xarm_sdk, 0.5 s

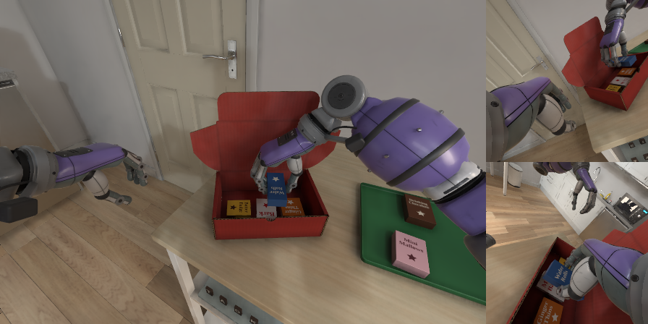R 556 -13 871, 0 0 -100, -10 100 0, 35, tips 15 20 124, 21 70 125, 4 69 126, -12 69 122. L 470 260 913, 28 -15 -95, -91 27 -31, 26, tips 15 -26 125, 21 -67 125, 4 -67 125, -12 -68 121. Base. Camera 205 12 1197, 80 11 -60, 13 -99 0
right.set_servo_cartesian([555.6, -12.8, 871.2, -179.9, 0.1, -174.4])
right.set_gripper_position(308)
right.move_thumb(15.1, 19.6, 124.4)
right.move_index(21.2, 69.5, 125.2)
right.move_middle(3.6, 69.2, 125.6)
right.move_ring(-12.3, 69.0, 121.9)
left.set_servo_cartesian([469.7, 260.3, 913.2, -162.0, -3.6, -107.4])
left.set_gripper_position(234)
left.move_thumb(15.3, -25.9, 124.6)
left.move_index(20.8, -67.3, 125.4)
left.move_middle(4.4, -67.3, 125.1)
left.move_ring(-12.5, -68.0, 121.5)
base.move(0.0, 0.0, 0.0)

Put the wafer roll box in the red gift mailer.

right.set_servo_cartesian([560.8, -9.0, 819.9, -180.0, 0.2, -174.5])
right.set_gripper_position(175)
right.move_thumb(13.9, 36.0, 121.3)
right.move_index(21.1, 62.1, 123.6)
right.move_middle(4.0, 63.9, 124.4)
right.move_ring(-12.6, 65.7, 121.3)
left.set_servo_cartesian([470.0, 260.4, 912.9, -162.0, -3.6, -107.4])
left.move_thumb(15.9, -25.4, 124.1)
left.move_index(20.7, -67.4, 125.3)
left.move_middle(4.4, -67.2, 125.2)
